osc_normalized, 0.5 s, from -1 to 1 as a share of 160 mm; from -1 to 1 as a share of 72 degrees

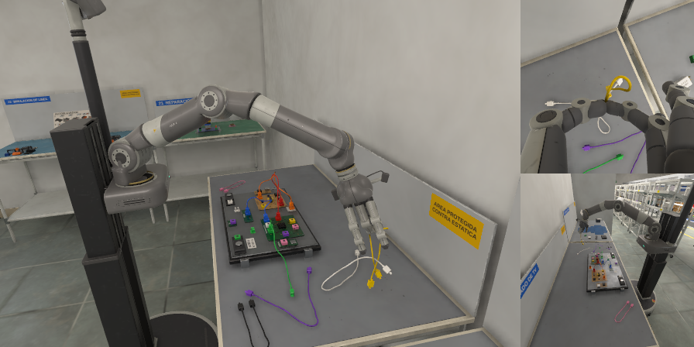R 770 -443 221, 32 -27 -91, -49 -87 9, 0, tips 0 -13 158, 30 95 176, 0 6 161, -30 94 176. Base. Camera 302 -1188 739, 18 92 -36, 98 -21 -6

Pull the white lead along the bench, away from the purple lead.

[-0.022, -0.043, 0.257, -0.009, 0.003, 0.047, 1.00, 0.000, 0.000, 0.000, 0.000, 0.000, 0.000, 0.000, 0.000, 0.000, 0.000, 0.000, 0.000, 0.000, 0.000, 0.000]
